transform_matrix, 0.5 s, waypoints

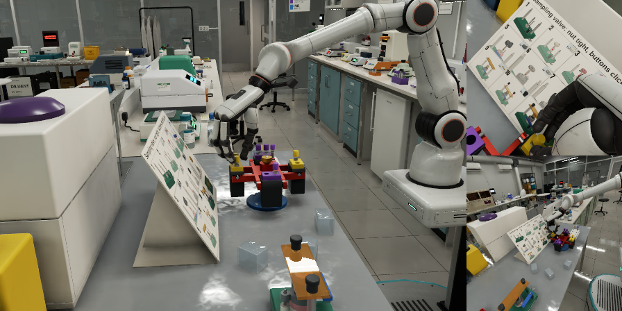R 712 83 1007, 1 3 -100, 95 30 2, 18, tips 21 47 176, 33 87 178, 9 86 178, -14 58 85, -30 56 78. Base. Camera 839 1198 1374, -10 -94 -31, -99 11 -2
matrix: -0.304 0.953 0.014 0.712 0.952 0.303 0.031 0.083 0.026 0.023 -0.999 1.007; gripper: 0.018; thumb: 0.021 0.047 0.176; index: 0.033 0.087 0.178; middle: 0.009 0.086 0.178; ring: -0.014 0.058 0.085; little: -0.030 0.056 0.078
base: 0.000 0.000 0.000

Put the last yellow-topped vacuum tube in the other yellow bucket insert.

matrix: -0.350 0.937 0.014 0.700 0.936 0.350 0.031 0.056 0.024 0.023 -0.999 1.068; gripper: 0.024; thumb: 0.021 0.044 0.176; index: 0.033 0.089 0.178; middle: 0.009 0.090 0.178; ring: -0.014 0.057 0.093; little: -0.030 0.055 0.084
